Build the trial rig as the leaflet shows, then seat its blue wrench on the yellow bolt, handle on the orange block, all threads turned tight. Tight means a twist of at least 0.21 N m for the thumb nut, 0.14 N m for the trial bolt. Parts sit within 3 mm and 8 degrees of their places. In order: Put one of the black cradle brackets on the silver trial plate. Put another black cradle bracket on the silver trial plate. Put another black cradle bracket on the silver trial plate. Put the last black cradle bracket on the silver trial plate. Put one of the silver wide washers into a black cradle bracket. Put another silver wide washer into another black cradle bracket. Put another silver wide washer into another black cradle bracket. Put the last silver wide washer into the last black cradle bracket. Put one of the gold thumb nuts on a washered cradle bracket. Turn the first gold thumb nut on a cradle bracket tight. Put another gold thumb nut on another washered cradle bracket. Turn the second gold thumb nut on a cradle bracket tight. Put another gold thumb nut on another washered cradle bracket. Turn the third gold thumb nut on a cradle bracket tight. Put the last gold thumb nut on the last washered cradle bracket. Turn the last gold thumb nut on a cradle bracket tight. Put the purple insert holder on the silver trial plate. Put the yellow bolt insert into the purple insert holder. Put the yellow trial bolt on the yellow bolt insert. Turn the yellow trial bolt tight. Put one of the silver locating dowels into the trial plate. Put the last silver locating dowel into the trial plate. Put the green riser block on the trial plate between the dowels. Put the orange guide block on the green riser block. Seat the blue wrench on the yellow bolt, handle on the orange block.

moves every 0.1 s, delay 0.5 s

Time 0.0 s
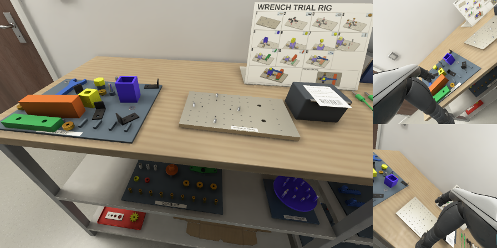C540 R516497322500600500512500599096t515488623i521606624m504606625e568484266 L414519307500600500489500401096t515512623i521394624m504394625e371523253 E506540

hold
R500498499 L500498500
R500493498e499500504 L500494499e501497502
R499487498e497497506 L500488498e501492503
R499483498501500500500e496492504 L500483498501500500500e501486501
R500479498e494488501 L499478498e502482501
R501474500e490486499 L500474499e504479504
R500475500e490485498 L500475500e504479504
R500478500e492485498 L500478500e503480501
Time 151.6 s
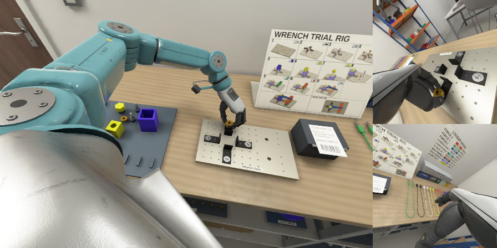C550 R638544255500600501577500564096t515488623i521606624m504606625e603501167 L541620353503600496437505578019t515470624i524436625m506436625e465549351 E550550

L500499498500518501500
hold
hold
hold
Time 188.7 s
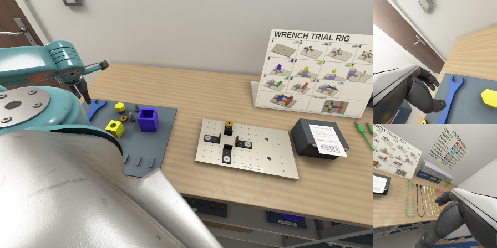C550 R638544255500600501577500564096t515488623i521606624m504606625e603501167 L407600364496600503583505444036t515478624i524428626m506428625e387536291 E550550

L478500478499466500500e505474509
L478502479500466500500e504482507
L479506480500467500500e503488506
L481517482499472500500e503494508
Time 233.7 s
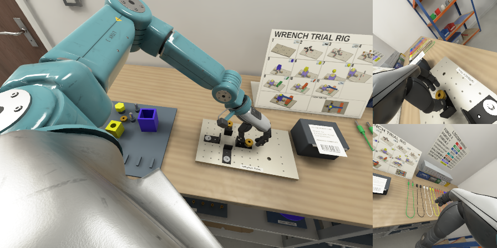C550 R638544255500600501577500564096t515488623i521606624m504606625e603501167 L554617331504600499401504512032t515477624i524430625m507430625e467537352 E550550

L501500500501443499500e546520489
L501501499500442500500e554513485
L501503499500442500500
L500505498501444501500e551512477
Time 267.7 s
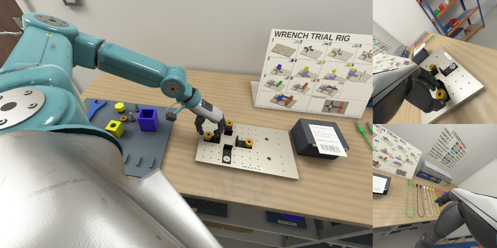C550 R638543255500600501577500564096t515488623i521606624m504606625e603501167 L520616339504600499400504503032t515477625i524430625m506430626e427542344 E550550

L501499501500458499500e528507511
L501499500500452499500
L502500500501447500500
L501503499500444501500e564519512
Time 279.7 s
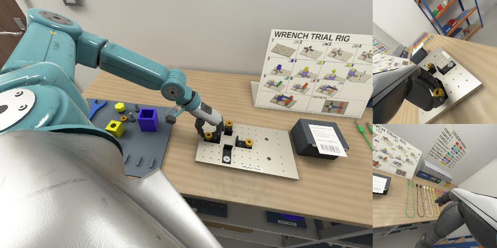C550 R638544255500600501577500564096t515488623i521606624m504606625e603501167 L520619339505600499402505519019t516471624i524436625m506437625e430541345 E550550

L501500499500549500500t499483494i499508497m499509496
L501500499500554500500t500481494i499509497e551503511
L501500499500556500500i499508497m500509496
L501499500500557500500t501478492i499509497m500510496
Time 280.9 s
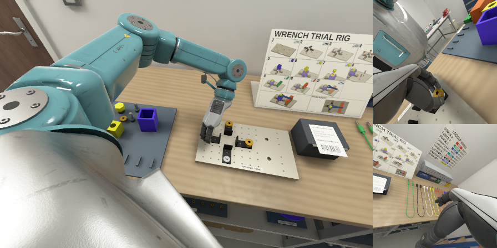C550 R638544255500600500577500564096t515488623i521606624m504606625e603501167 L520619339498600495558505581019t515471624i524437625m506437625e476544350 E550550

L499499499501518500500
L500499500501507500500
Lt500478492
hold
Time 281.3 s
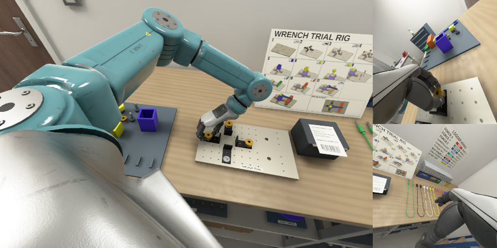C550 R638543255500600501577500564096t515488623i521606624m504606625e603501167 L520619339495600499598505518019t516471624i524436625m506437625e487541348 E550550

Lt499484495i498507498m500507497
L499499500501501500500t500494498i499502499m500503499
L499499500501503500500t500501500i500499500m500499500
L499500500500503499500t500501500
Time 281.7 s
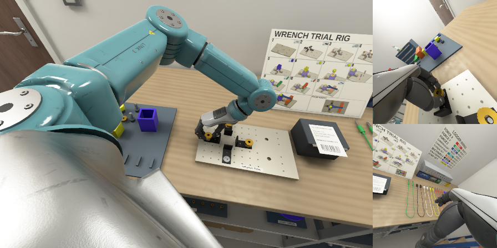C550 R638543255500600501577500564096t515488623i521606624m504606625e603501167 L520619339495600500600505501019t516471624i524436625m506437625e488541347 E550550

L500499500500501499500t499501500i500498500m500498500
L500497500501490500500t499501500i500498500m500497500
L500495500501476500500t499503500i500496500m500496500e494499502
L499495501500460500500t500503500e488502504
L500495501500449500500i500499500e481502505
L500497501500444500500m500498500e474505507
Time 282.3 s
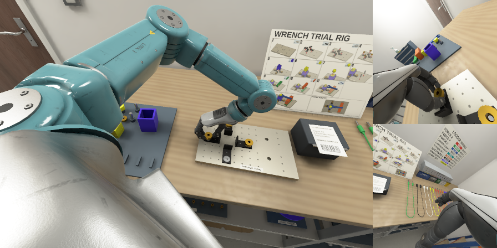C550 R638543255500600501577500564096t515488623i521606624m504606625e603501167 L520619339495600500600505498023t516473624i524435625m506436625e488540348 E550550

L499499501500443500500i500499500
L499500501500443500500e460503507
L500500501500443500500
L499500500500443500500e448498502
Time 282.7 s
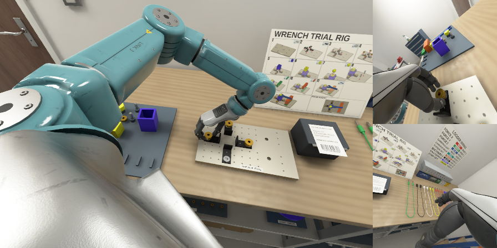C550 R638544255500600501577500564096t515488623i521606624m504606625e603501167 L520617339495600498591505540030t515476624i524431625m506432625e483541349 E550550

L499501500500443499500
L499500500500443499500
L499500499500444499500e446495491
L499500499501448499500
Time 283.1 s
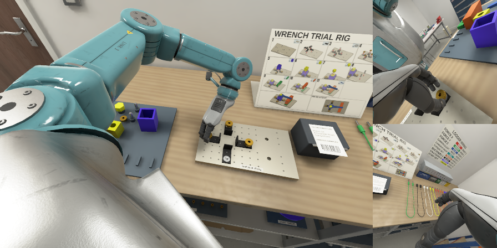C550 R638544255500600501577500564096t515488623i521606624m504606625e603501167 L520617339498600496531505595031t516477624i524430625m506430625e467543352 E550550

L499500499501453500500
L500500499500462499500
L500500499500469499500
L500500499500475499500
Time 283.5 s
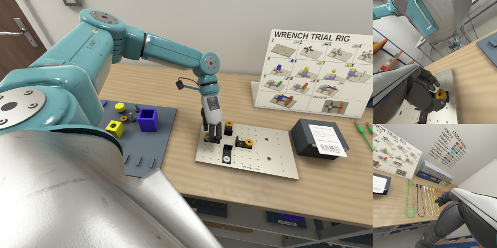C550 R638544255500600501577500564096t515488623i521606624m504606625e603501167 L520617339501600496449504586032t516477624i524430625m506430625e444541350 E550550

L500499499500478499500
L500499499500479500500
L500500500500480500500
L500500500500479500500
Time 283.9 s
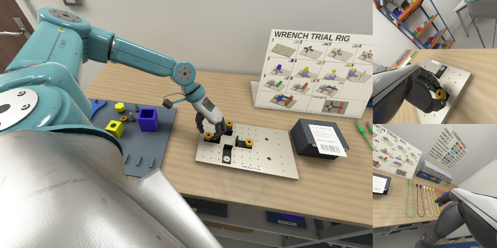C550 R638544255500600501577500564096t515488623i521606624m504606625e603501167 L520617339504600498408504539032t516477624i524430625m506430625e432540346 E550550

L500500500500477500500
L500500500500473500500
L501500500500470500500
L501500500500464499500
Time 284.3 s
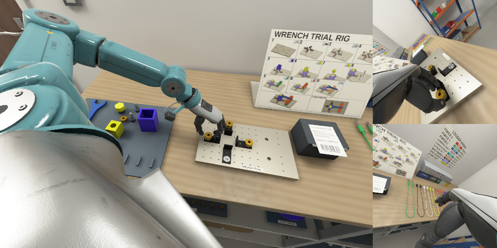C550 R638544255500600501577500564096t515488623i521606624m504606625e603501167 L520617339504600500400505507032t516477624i524430625m506430625e428541344 E550550

L501499500501458499500
L501499500501451499500
L502500500500446500500e558513516
L501503500500444500500e568513512
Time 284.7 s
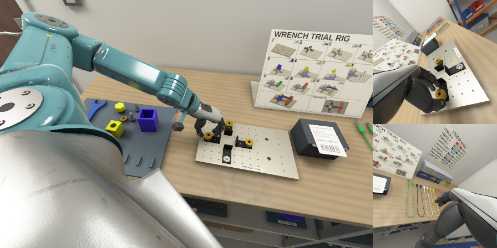C550 R638544255500600501577500564096t515488623i521606624m504606625e603501167 L520617339504600501404504472032t516477624i524430625m506430625e429543344 E550550

L501505500501445501500
L500506499501454501500e552514501
L500506499500466501500e535512498
L500503500500482501500
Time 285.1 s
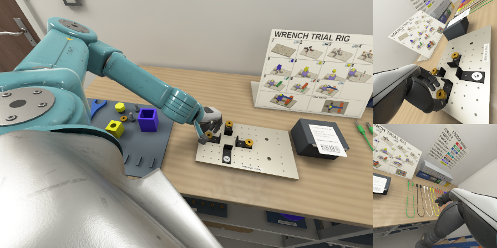C550 R638544255500600501577500564096t515488623i521606624m504606625e603501167 L520617339504600503441505420032t516477624i524430625m506430625e445547350 E550550

hold
L499500500500499501500
hold
hold
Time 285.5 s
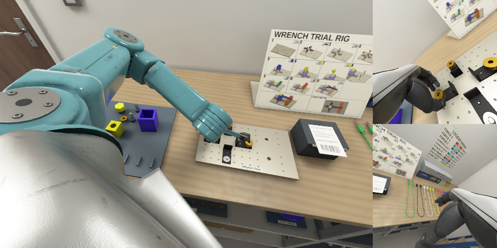C550 R638544255500600501577500564096t515488623i521606624m504606625e603501167 L520619339501600505508505400032t516477624i524430625m506430625e466553351 E550550

L501500500500502500500t500497500i500502500m500502500
L501500500500503500500t500495500i500504500m500504500
L500500500500503500500m500504500
L499500500500504500500t499496500i500504500m500505500
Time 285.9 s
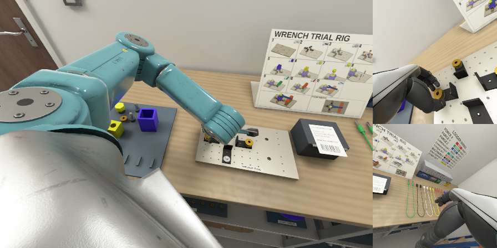C550 R638543255500600501577500564096t515488623i521606624m504606625e603501167 L520619339499600505519505402032t516477624i524430625m506430625e468554350 E550550

L500500500500504500500t499501500i500504500m500504500
L500500500500505500500i500504500m500504500
L500500500500511500500t500494498i499501499m500501499
L500501500500520500500t501482495i499504498m500505497
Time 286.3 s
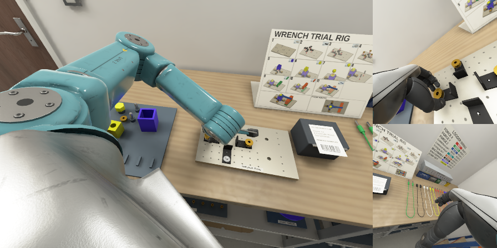C550 R638543255500600501577500564096t515488623i521606624m504606625e603501167 L520619339499600505516505401026t516474624i524433625m506433625e467554350 E550550

L500501500500536500500t502475492i498509497m500510495
L500500501500549500500t502475492i498511497m500511496e447481499
L500500501500555500500m500511496
L500500501499555500500
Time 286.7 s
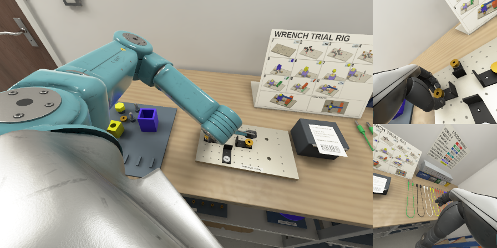C550 R638544255500600501577500564096t515488623i521606624m504606625e603501167 L520619339500600505509505401023t515475625i524436625m506436626e464553351 E550550

L500500501499551500500
L499500501499545499500
L500500500500538499500
L500501500500533499500
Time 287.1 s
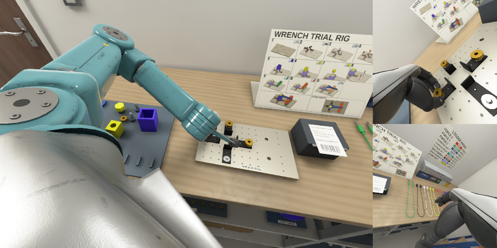C550 R638544255500600501577500564096t515488623i521606624m504606625e603501167 L520620339502600504454505411019t516471624i524437625m506437624e446547350 E550550

L500500500499528500500
L500500500499524500500t500477492
L500500500500521500500
L500500500500520500500
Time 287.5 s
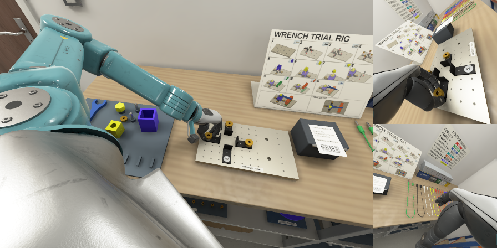C550 R638544255500600501577500564096t515488623i521606624m504606625e603501167 L520619339504600502407504463019t516471624i523436625m506437625e430543345 E550550

L500500500500520500500
L500500500500521500500
L500500500500523500500
L500500500500526500500
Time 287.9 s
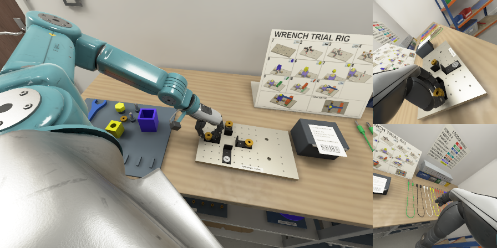C550 R638544255500600501577500564096t515488623i521606624m504606625e603501167 L520619339504600499400504501019t516471624i523436625m506437625e429541345 E550550

L500500500500533500500
L501500499500540500500
L501500499499548500500
L501500499499554500500t499478492i499510497
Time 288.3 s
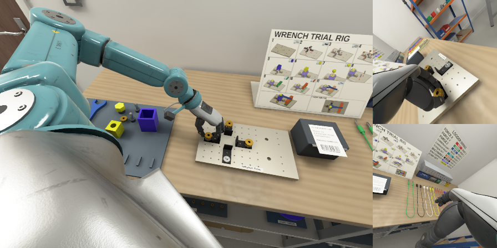C550 R638544255500600501577500564096t515488623i521606624m504606625e603501167 L520619339504600498405504530019t516470624i523436625m506437625e433540346 E550550

L501500499500557500500
L501500499500558500500e554503503
L501500499500558500500
L501500499501558500500e551498497
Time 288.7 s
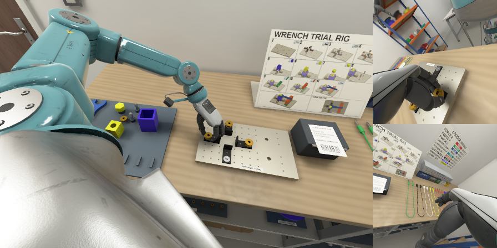C550 R638544255500600501577500564096t515488623i521606624m504606625e603501167 L520619339503600497432504573019t516471624i523436625m506437625e444543350 E550550

L501500498501558500500
L500500498501558500500i498508497m499509496e541492493
L500500498501558500500
L500500499501556500500t500478493e525490493
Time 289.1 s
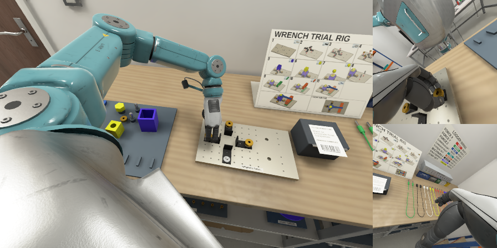C550 R638544255500600501577500564096t515488623i521606624m504606625e603501167 L520620339500600495509505599019t515471624i524437625m506437625e467545352 E550550

L500500499501546501500t500478492
L500500499501534500500t500477492i499510497m500510496
L500500499501519500500t500476492
hold
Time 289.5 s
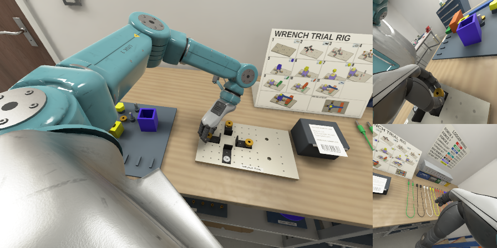C550 R638543255500600500577500564096t515488623i521606624m504606625e603501167 L520619339497600497580505560019t515471624i524437625m506437625e483542349 E550550

hold
L499500499500502500500t500482494i498508498m500508497
L499500499500503500500t500494498i499503499m500503499
L499500499501503499500t500501500i500499500m500499500
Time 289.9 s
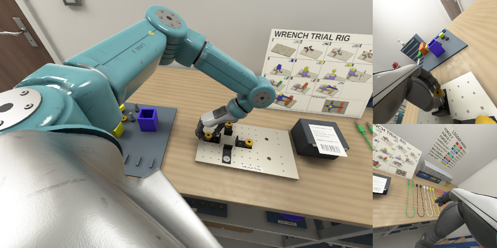C550 R638543255500600501577500564096t515488623i521606624m504606625e603501167 L520619339495600499600505504019t515471624i524436625m505437625e488540347 E550550

L500500500501500499500t499501500i500499500
L500498500501489500500t499501500i500498500m500498500
L500495500501476500500t499501500i500498500m500497500e494499502
L500494501500461500500t499503500i500496500m500496500e490500503
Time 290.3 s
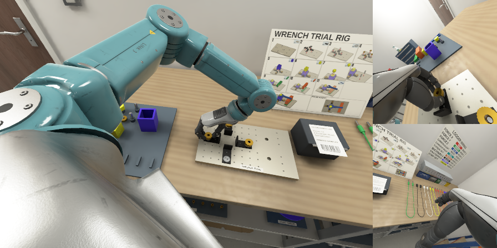C550 R638543255500600501577500564096t515488623i521606624m504606625e603501167 L520619339495600499600505500019t516471624i524436625m505437625e488540347 E550550

L500495502500449500500t500503500e481501505
L499497501500444500500i500499500m500498500
L499499501500443500500t500501500i500499500m500498500
L499500501500443500500m501498500e460504508
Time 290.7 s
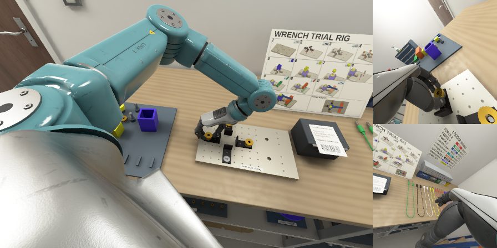C550 R638543255500600501577500564096t515488623i521606624m504606625e603501167 L520619338495600500599505509024t516474624i524434625m505435625e487540348 E550550

L499500501500443500500
L499500500501443500500i499499500e448498503
L499500500501443499500
L499500500500443499500e444495495
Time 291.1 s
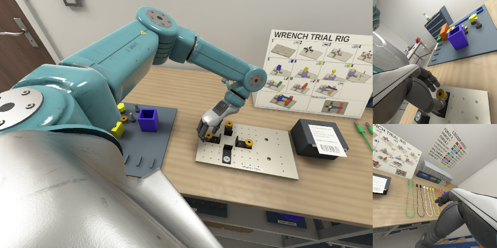C550 R638544255500600501577500564096t515488623i521606624m504606625e603501167 L521617339496600496567505574030t516476624i524431625m505432625e477543351 E550550

L499500500500443499500
L499500499500447499500
L499500499501454499500
L500500499501462499500
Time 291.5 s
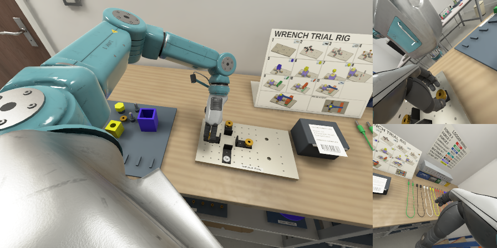C550 R638543255500600501577500564096t515488623i521606624m504606625e603501167 L520617339499600496489504599032t515477624i524430625m506430625e456542352 E550550

L501499499500469499500
L501499499499475499500
L500500499500478500500
L500500499500480500500
